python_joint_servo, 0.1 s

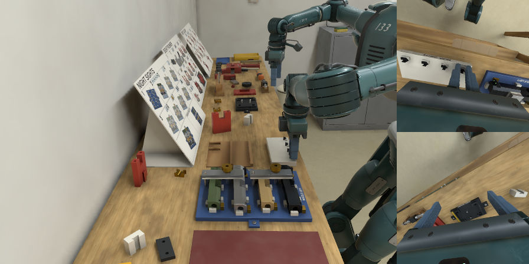R joints 116 71 -118 117 -85 83 -129, 390 -330 123, 0 0 -100, 15 99 0, 110. L joints 88 44 -106 127 -102 77 -88, 332 141 29, 0 0 -100, -12 99 0, 13. Torso joints 411. Base. Camera 387 1065 510, 22 -89 -41, -98 -21 -6
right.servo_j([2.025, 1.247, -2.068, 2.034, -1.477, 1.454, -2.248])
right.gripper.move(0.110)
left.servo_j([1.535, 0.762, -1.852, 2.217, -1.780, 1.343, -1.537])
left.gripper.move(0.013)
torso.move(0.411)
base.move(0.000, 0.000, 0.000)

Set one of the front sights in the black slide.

right.servo_j([2.025, 1.248, -2.068, 2.036, -1.478, 1.454, -2.248])
left.servo_j([1.560, 0.772, -1.833, 2.232, -1.745, 1.363, -1.540])
left.gripper.move(0.000)
